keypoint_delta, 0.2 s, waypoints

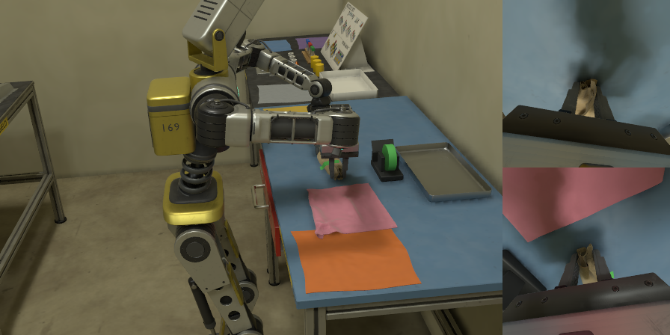R 220 818 1589, 0 99 16, -100 0 0, 26. L 193 817 1762, 2 98 -20, 100 0 7, 26. Base. Camera 1713, -3 44 90, 100 6 0

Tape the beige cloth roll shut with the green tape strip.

R500500500495501500505501500 L498500500496500500506500501
